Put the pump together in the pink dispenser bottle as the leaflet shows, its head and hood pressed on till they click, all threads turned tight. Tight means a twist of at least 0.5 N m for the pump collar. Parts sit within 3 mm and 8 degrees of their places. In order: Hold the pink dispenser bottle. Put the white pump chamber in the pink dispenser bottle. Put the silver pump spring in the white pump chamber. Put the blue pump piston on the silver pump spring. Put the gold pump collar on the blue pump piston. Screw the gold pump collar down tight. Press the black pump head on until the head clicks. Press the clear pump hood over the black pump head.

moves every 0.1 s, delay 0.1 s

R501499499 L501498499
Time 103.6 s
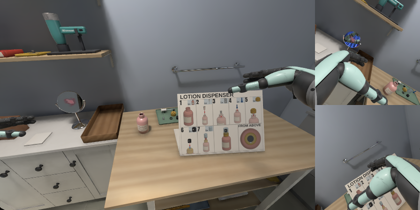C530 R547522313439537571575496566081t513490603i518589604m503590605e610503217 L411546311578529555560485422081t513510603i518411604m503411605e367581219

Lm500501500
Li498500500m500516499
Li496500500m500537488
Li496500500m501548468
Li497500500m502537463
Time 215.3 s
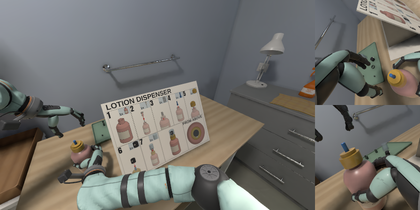C532 R425599319412536531533499594059t514504604i517576605m503576605e528574280 L418570332501600499441500419054t513492605i520425606m505426605e372530250

L480515544501498501500t500494500i500509500m500505500
L483517543t500497500i500510500m500505500
L492519543501498501500t500495499i500501500m500503499
L503522542501497501500t501481495i499507498m500511497e519515540
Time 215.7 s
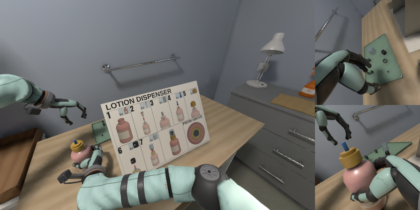C532 R425599319412536531533498594059t515504604i517576605m503576605e528574280 L410577352501600499443500418037t513484605i520435606m505435605e377536266

L520523534t500497499i500504499m500502499
L536521524502498501500t501486496i499512498m500507498
L544519516502498501500t499510502i501499501m500496502
L548517511501498501500
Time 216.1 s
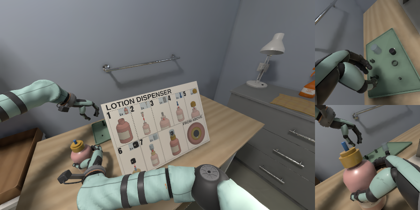C532 R425599319412536531533499594059t516504604i517576605m503576605e528574280 L421587366500600499445499416018t513473602i519443604m505442603e385541279

L548516509
L545515508501499500500i500498500
L537511505e518504517
L526507503501499500500
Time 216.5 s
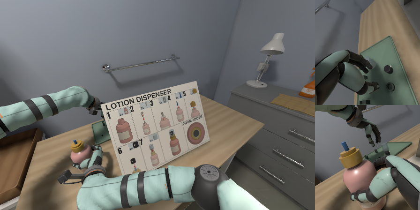C532 R425599319412536531533499594059t516504604i517576605m503576605e528574280 L441594370500600499447499415033t512483604i520438605m505438606e393543287

L513502501
hold
L501499498
hold
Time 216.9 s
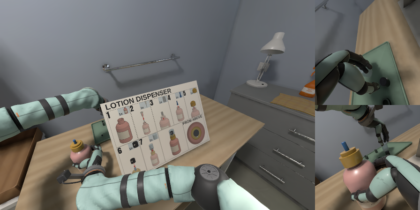C532 R425599319412536531533499594059t516504604i517576605m503576605e528574280 L445596371500600500447500415033t512483604i520438605m505438606e395543289

L501500498
L500508498
L500517498
L500520499
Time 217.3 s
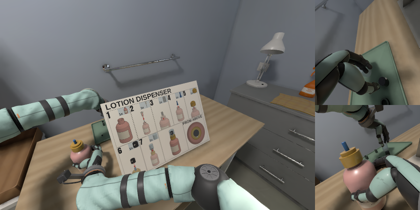C532 R425599319412536531533499594059t516504604i517576605m503576605e528574280 L445599370500600500447500415033t512483604i520438605m505438606e394545289

L501519498
L501517498
L501514498
L501507499
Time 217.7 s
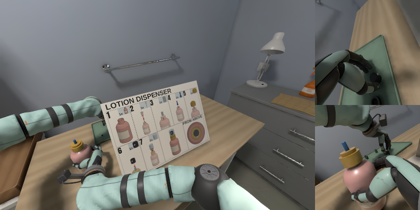C532 R425599319412536531533499594059t516504604i517576605m503576605e528574280 L445608370500600500447500415033t512483604i520438605m505438606e395549289

hold
hold
Lt500497500i500502500m500503500
Lt500495500i500504500m500506500
Li500504500
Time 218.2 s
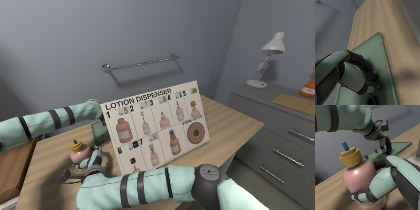C532 R425599319412536531533499594059t516504604i517576605m503576605e528574280 L445609370500600500447500415031t512482604i520439605m505439606e395549290

Rt502547486i500467495 Lt500496500i500504500m500506499
Lt500496500i500504500m500506499
Li500504500m500505500
Lt500496500i500504500m500504500
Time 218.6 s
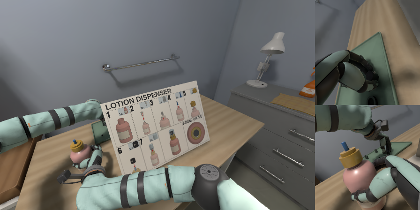C532 R425599319412536531533499594059t515504604i518576605m503576605e528574280 L445609370500600500447500415020t512477604i520444605m505446605e395549290

Lt500501500i500504500m500499500
Li500504500
hold
Lt501491498m500505499
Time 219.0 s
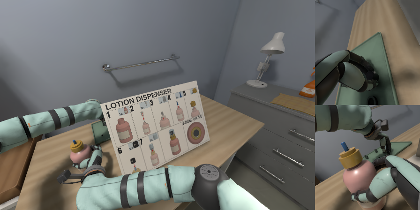C532 R425599319412536531533499594059t515504604i518576605m503576605e528574280 L445609370500600500447500415019t512478605i520448605m505446605e395549290

Lt502484496i499503498m500508498
Lt501487497i499502499m500506498
Lt501488497i499504498m500505498
Lt501487496i499506498m500507497
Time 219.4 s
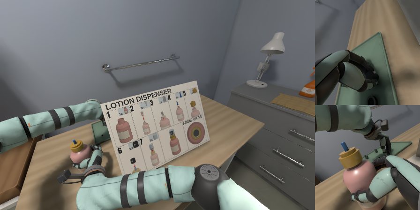C532 R425599319412536531533499594059t515504604i518576605m503576605e528574280 L445609370500600500447500415015t513475604i520447605m505448605e395549290

Lt501485496i499507498
Lt501485495i499507498m499508497
L501496498t501484495
R501499498502500500500 L501486498i499508498
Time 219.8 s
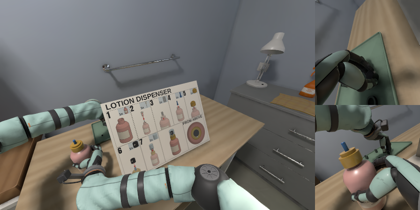C532 R425599319412536531533499594059t515504604i518576605m503576605e528574280 L445609370500600500447500415015t513475604i520447605m505448605e395549290

R501499497503500499500 L500475499t501484495m500509496
L499469498
L498466495500501500500t501483494i498508497
L489466489500504500500
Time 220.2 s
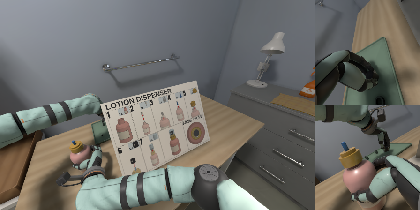C532 R425599319412536532533496594059t515504604i518576605m503576605e527574280 L445599370500600500447500415014t513475604i520448605m505448605e393544288

L480468482500507500500t501482494i498509497
Rt504547486 L472472475500510500500t501480493i499510496m500510495
L468475470499512500500e478489473
L470474466499513500500
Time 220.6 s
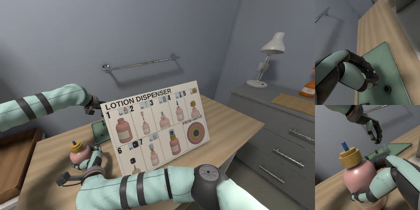C532 R425599319412536532533496594059t516504604i518576605m504576605e527574280 L435587362500600500437500422014t513475604i520448605m506448605e384539277

L475471463500514500500i498509497
L483470460499516500500
L492470458499516500500
R501498499 L498476458499514500500
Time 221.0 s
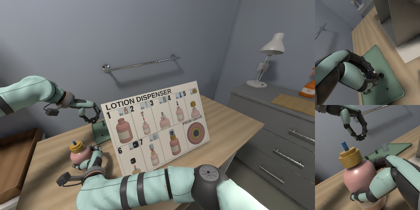C532 R425599319412536532533496594059t516504604i518576605m504576605e528574280 L425575346500600501422501437014t513475604i520448605m506448605e376534264

L500483458499510500500
L500492459499506500500
L500499461
L500502466
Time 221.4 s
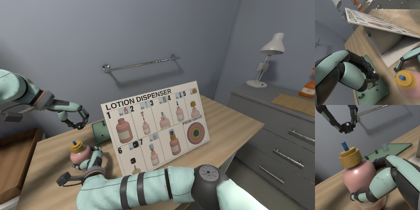C532 R425599319412536532533496594059t516504604i518576605m504576605e528574280 L424570328500600501415500448014t513475604i520448605m506448605e372529250

L500502473
L501501485
hold
hold
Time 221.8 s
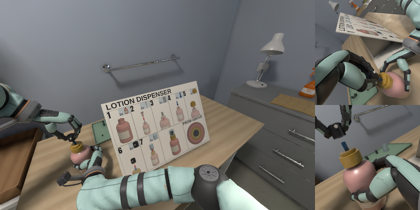C532 R425599319412536532533496594059t516504604i518576605m503576605e528574280 L424571320500600501415500448014t513475604i520448605m506448605e371528244

hold
L500501499499501500500t502478492i499510497m499511495
L500504499
L500505499t502477491
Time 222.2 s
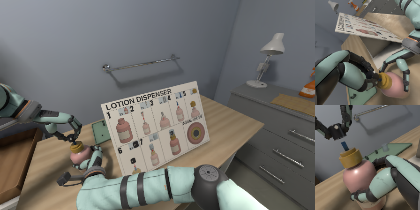C532 R425599319412536532533496594059t516504604i518576605m504576605e528574280 L424572320500600499414500449014t513475604i520448605m506448605e371528244

L501505499m499512495
L501505499
L501506499
L501507499
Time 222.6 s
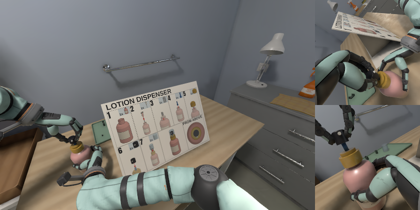C532 R425599319412536532533496594059t516504604i518576605m503576605e527574280 L424574320500600500414500449014t513474604i521448605m506448605e371528245

L500508499
L500509499
L501508499
hold
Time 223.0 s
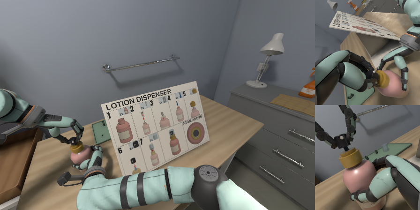C532 R425600319412536532533496594059t516504604i518576605m503576605e527574280 L424575320500600500414500449014t513474604i521448605m506448605e371528245

L500507499
hold
hold
L500502499
L500498499
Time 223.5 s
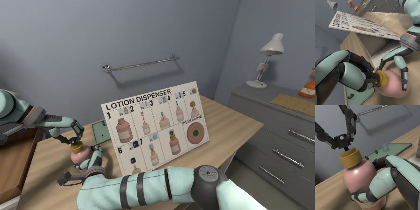C532 R425600320412536532533496594059t516504604i518576605m504576605e527574280 L424575320500600500414500449014t512475604i521448605m506448605e371528245

L501494499
L501491499
hold
L501495498
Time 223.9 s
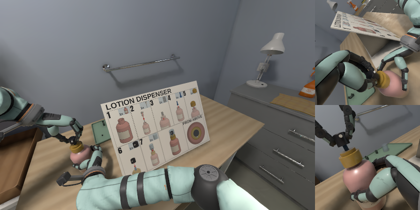C532 R425599319412536532533496594059t517504604i518576605m504576605e528574280 L424574320500600499414500449014t512474604i521448605m506448605e371528244

hold
hold
L501500499
L501503499t502483494i498508497m499509496
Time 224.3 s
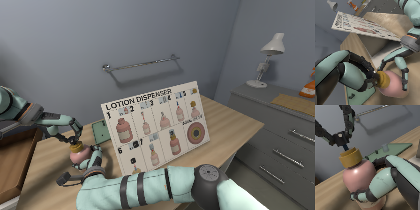C532 R425599319412536532533496594059t517504604i518576605m504576605e528574280 L424574320500600499414500449014t512474604i521448605m506448605e371528244

Lt501494499i499503499m500503499
Lt500501500i500499500m500499500
Lt500501500i500499500
L501499499t500501500i500498500m500498500
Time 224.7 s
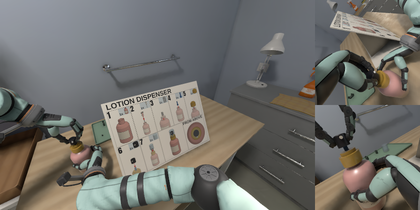C532 R425599319412536532533496594059t517504604i518576605m504576605e528574280 L424575320500600499414500449017t513476604i521447605m506447605e371528244

Lt500502500i500498500m500498500
Lt500505500i500494500m500493500
Lt500508500i500492500m500491500
Lt500506500i499494500m499493500
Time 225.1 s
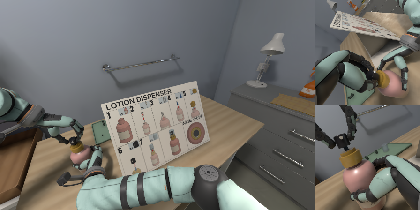C532 R425599319412536532533496594059t517504604i518576605m504576605e528574280 L424575320500600499414500449024t512479604i521443605m506442605e371528244

Lt500503500m499497500
Rt502547486i498467494m501484497
hold
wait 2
L501487499501500500500
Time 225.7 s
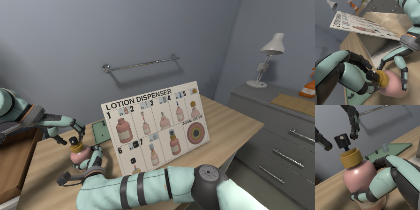C532 R425599319412536532533496594059t516504604i516576605m503576605e528574280 L424575320500600499414500449033t512484604i520438605m505437605e371528245

L502476502501499500500t500502500i500497500m500498500
L506478515500495500500t500507500i500493500m500493500
L511485530500491500500
L514494541500489500500
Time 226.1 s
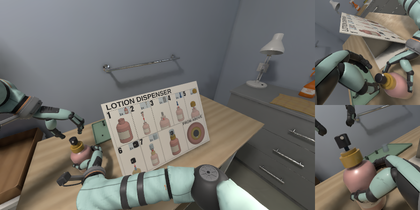C532 R425599319412536532533496594059t516504604i516576605m503576605e528574280 L425567325500600500417500444040t512487604i520434605m505434606e372530252

L516502545500488500500e514508543
Rt501547486 L517508546501487500500e517508542
L517511546502488501500
L516514545501488501500
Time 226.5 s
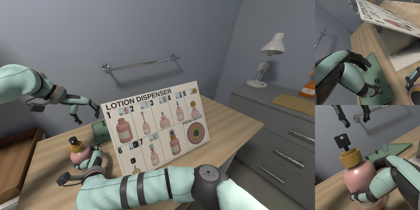C532 R425599319412536532533496594059t516504604i516576605m503576605e527574280 L432569345500600499428499430047t512490604i520431605m505431606e379533269

L515516544501488500500
L515519543502489500500
L515521543502489501500
L514523542502489501500
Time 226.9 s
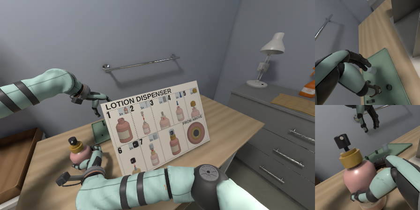C532 R425599319412536532533496594059t515504604i516576605m503576605e527574280 L439577364501600499441499419047t512490604i520431605m505431606e390539284

L513525541502490500500
L512526539501490500500e536515527
L511525536501491501500
L509519528502493501500
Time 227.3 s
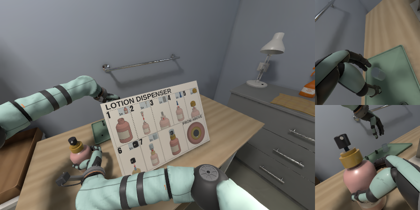C532 R425599319412536532533496594059t515504604i516576605m503576605e527574280 L444589382501600498454499411047t512491604i520431605m505431606e406545296

L507513520502494501500
L504506510
hold
hold
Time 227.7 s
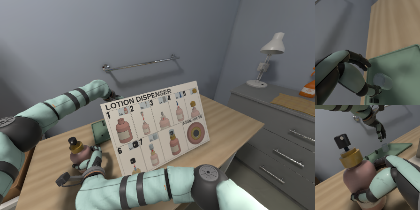C532 R424599319412536532533496594059t515504604i516576605m503576605e527574280 L446594390500600499460499409047t512490604i520431605m505431606e412548300

hold
L500506499
L500514499
L500515499
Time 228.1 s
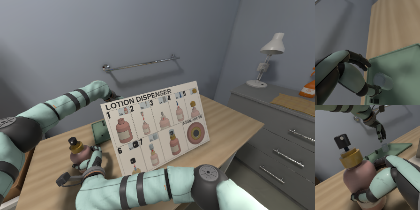C532 R425599319412536532533496594059t515504604i516576605m503576605e527574280 L446596390500600500460500409047t512491604i520431605m505431606e413550300

L500514498
L501513498
L501511498
L501505498
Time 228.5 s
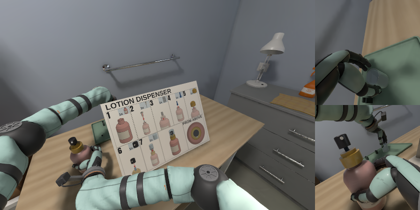C532 R425599319412536532533496594059t515504604i516576605m503576605e527574280 L446603390500600500460500409047t512491604i520431605m505431606e413553300

hold
hold
Lt500496500i500503500m500503500
Lt500494500i500505500m500505500
Lt500494500i500505500m500505500
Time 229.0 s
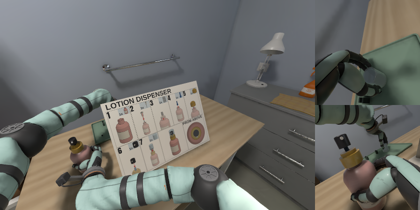C532 R425599319412536532533496594059t515504604i516576605m503576605e527574280 L446605390500600500460500409042t512488604i520433605m505433606e413554300

Lt500495500i500505500m500506500
Lt500496500i500505500m500506500
Lt500496500i500505500m500506500
Lt500496500i500505500m500506500
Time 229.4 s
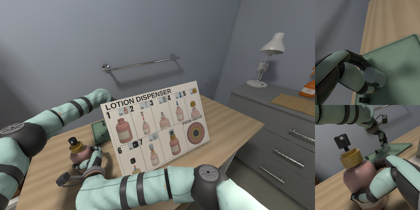C532 R425599319412536532533496594059t515504604i516576605m503576605e527574280 L446605390500600500460500409032t512484605i520439606m505439606e413554300

Lt500499500i500501500m500501500
Lt501491498i499504499m500504498
L500499498t502482496i499507498m500507497
Lt502477494i499511497m500510496
hold
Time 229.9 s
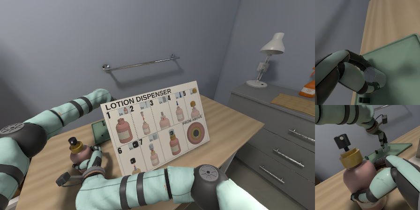C532 R425599319412536532533496594059t515504604i516576605m503576605e527574280 L446605390500600500460500409029t513482604i520440605m505441605e413554300

Lt502478494i499512497m500511496
hold
hold
L501486499
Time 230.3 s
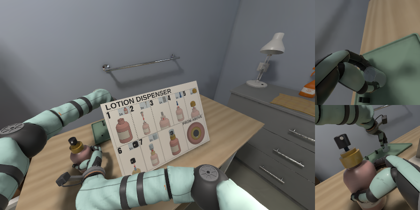C532 R425599319412536532533496594059t515504604i516576605m503576605e527574280 L446605390500600500460500409029t513482604i521440605m506441605e413554300

L501473498
Ri501467494m500484497 L501466496
L500465492500502500500
L496466482500505500500e485482492
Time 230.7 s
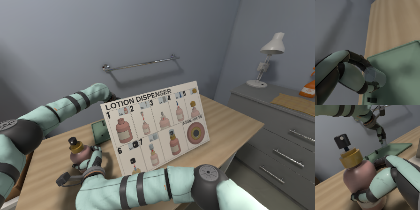C532 R425599319412536532533496594059t515504604i517576605m503576605e527574280 L446594390500600500459500409028t513482604i521441605m506441605e411548299

L493469471500509500500
L489471461500512500500
L487473455499513500500
L487475453499514500500
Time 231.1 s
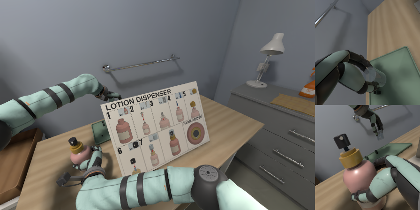C532 R425599319412536532533496594059t515504604i517576605m503576605e527574280 L442581377500600501447501415028t513482604i521441605m506441605e395541289

L487475452499516500500
L487475452499517499500
L487475453498516499500
L487475453498517500500
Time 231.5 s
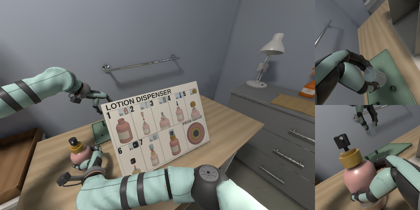C532 R425599319412536532533496594059t515504604i517576605m503576605e527574280 L435571356500600502429501430028t513482604i521441605m506441605e382536275

L488476453498517500500
L488481455499514500500
L488487456499511500500
L489494458498507499500
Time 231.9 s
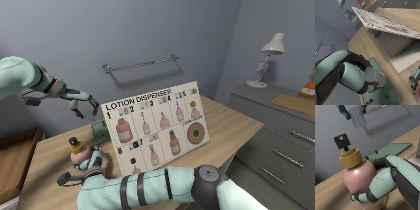C532 R425599319412536532533496594059t515504604i517576605m503576605e527574280 L429562337500600502415500447028t513482604i521441605m506441605e375532260

L490499461
L491502467499501500500
L493502475
L497500486
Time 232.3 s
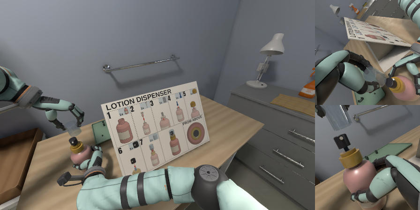C532 R425599319412536532533496594059t515504604i517576605m503576605e528574280 L425563322500600501413500451028t513482604i521441605m506441605e371528246

L500499495
hold
Lt503478493m499510497
L500499499t504476493i498512497m499511497
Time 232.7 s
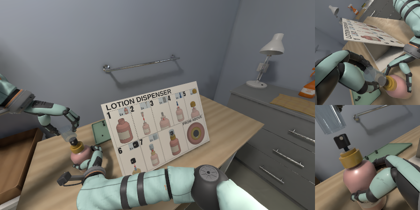C532 R425599319412536532533496594059t515504604i517576605m503576605e528574280 L424563319500600500413500451028t513482604i521441605m506441605e371527245

L500504499i498513497
L501510500t503476492m499511496
L501515500t502475492
L501516499
